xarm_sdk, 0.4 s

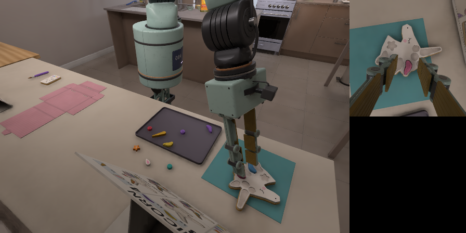R 676 -578 74, 34 -11 -94, -37 -93 -2, 45. Camera 677 -951 486, -40 67 -62, 86 51 0
arm.set_servo_cartesian([675.8, -577.9, 74.2, -178.5, -20.7, -22.3])
arm.set_gripper_position(217)

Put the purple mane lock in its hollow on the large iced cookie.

arm.set_servo_cartesian([653.2, -557.0, 80.4, -180.6, -20.5, -38.9])
